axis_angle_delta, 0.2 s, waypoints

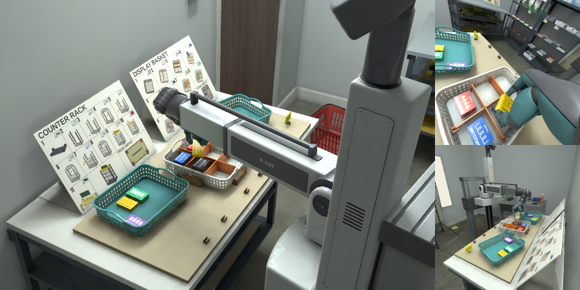R 666 -164 140, 22 -16 -96, -76 -64 -6, 16, tips 15 19 122, 15 68 123, 7 33 70, -8 28 65, -17 31 57. Base. Camera -341 934 1139, 53 -63 -56, -76 -65 1

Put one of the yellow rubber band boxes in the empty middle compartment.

position: 0.1 -4.8 -0.1; rotation: -0.30 -0.28 -0.91 15.9; gripper: 0.1; thumb: 0.1 1.9 -0.4; index: 0.2 -1.5 -0.3; middle: 0.0 0.0 0.0; ring: 0.0 0.0 -0.1; little: 0.1 0.0 0.1
base: 0.0 0.0 0.0
